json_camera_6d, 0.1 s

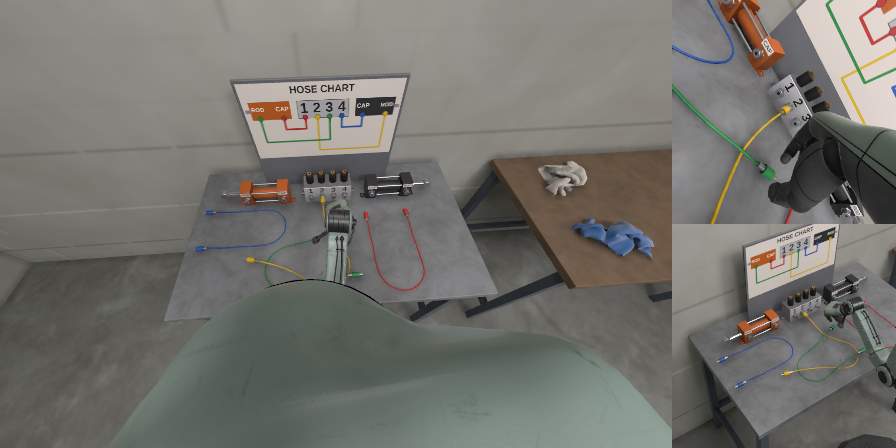R 25 1 894, 31 43 85, -31 -80 51, 19, tips 19 29 149, 20 83 150, 8 52 89, -13 48 79. Base. Head -20 57. Camera 831, 0 -54 -84
{"arm": {"position": [0.025, 0.001, 0.894], "rotation": [-0.899, 0.422, 0.118, -0.309, -0.800, 0.514], "gripper": 0.019, "thumb": [0.019, 0.029, 0.149], "index": [0.020, 0.083, 0.150], "middle": [0.008, 0.052, 0.089], "ring": [-0.013, 0.048, 0.079]}, "base": [0.000, 0.000, 0.000], "head": [-0.354, 1.002]}

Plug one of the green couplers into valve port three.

{"arm": {"position": [0.025, 0.001, 0.897], "rotation": [-0.898, 0.425, 0.118, -0.312, -0.802, 0.510], "gripper": 0.019, "thumb": [0.019, 0.030, 0.149], "index": [0.020, 0.083, 0.150], "middle": [0.008, 0.052, 0.089], "ring": [-0.013, 0.048, 0.079]}, "base": [0.000, 0.000, 0.000], "head": [-0.353, 1.002]}
